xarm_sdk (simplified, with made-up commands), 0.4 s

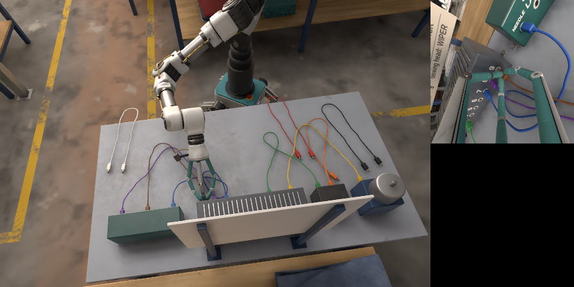R 268 -885 58, 45 -65 -61, -35 50 -79, 6, tips 0 -4 196, 11 4 199, -11 3 199. Base. Camera 506 -1121 1039, -27 40 -87, 88 47 -6
arm.set_servo_cartesian([268.1, -885.3, 57.8, -127.8, -0.1, -145.5])
arm.set_gripper_position(27)
arm.move_thumb(0.0, -4.4, 195.8)
arm.move_index(10.9, 3.9, 199.1)
arm.move_middle(-11.3, 3.1, 198.9)
base.move(0.0, 0.0, 0.0)

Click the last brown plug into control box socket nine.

arm.set_servo_cartesian([272.0, -890.3, 59.1, -127.7, -0.1, -145.5])
arm.set_gripper_position(80)
arm.move_thumb(0.0, 8.8, 191.0)
arm.move_index(-20.2, -9.9, 184.1)
arm.move_middle(19.3, -9.6, 184.9)
base.move(0.1, 0.0, 0.0)
